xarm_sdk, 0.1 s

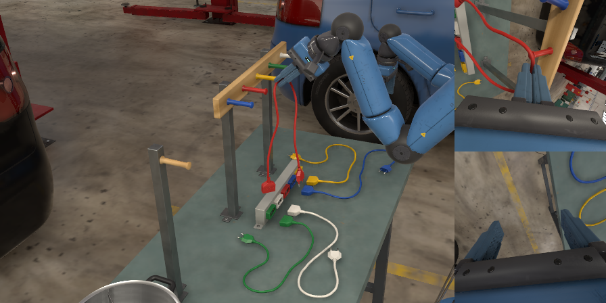R 530 -340 159, 0 0 -100, 0 100 0, 94. L 609 273 435, 74 9 -67, 66 8 75, 5. Base. Camera -31 1432 980, 51 -71 -49, -83 -55 -6
right.set_servo_cartesian([530.3, -340.4, 158.9, -180.0, 0.0, -180.0])
right.set_gripper_position(850)
left.set_servo_cartesian([608.8, 272.7, 435.3, 131.8, 0.0, 96.6])
left.set_gripper_position(46)
base.move(0.0, 0.0, 0.0)

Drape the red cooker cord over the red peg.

right.set_servo_cartesian([530.5, -340.7, 158.7, -180.0, 0.0, -180.0])
left.set_servo_cartesian([646.9, 272.6, 435.6, 136.9, 0.0, 96.6])
left.set_gripper_position(0)
